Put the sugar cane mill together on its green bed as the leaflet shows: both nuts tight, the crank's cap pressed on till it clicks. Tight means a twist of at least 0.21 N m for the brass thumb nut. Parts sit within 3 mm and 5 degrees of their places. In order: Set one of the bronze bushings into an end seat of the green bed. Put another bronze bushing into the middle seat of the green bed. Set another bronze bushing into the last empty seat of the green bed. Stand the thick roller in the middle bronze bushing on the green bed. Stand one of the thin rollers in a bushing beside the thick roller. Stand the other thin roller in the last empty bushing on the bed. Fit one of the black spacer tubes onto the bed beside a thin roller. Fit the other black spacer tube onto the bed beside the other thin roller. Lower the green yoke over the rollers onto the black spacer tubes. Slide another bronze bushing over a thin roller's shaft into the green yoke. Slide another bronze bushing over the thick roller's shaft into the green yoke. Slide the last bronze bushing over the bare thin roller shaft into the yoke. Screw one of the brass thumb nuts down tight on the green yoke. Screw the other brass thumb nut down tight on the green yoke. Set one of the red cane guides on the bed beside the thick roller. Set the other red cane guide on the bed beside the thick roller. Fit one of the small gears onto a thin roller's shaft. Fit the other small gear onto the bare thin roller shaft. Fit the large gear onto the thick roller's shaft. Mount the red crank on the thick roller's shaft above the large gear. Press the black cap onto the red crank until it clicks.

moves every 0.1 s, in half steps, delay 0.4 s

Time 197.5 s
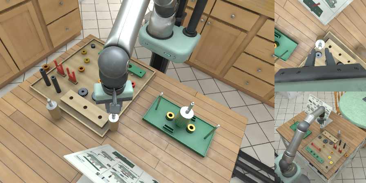C554 R494641331500600500402500479027e518562416

R500536500
R500526500
R500512500
hold
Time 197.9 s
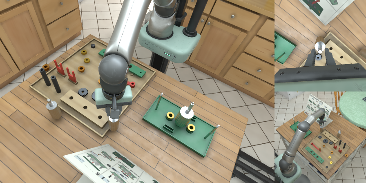C554 R494649331500600500402500479027e517564414

hold
R500500500500500500473
hold
hold
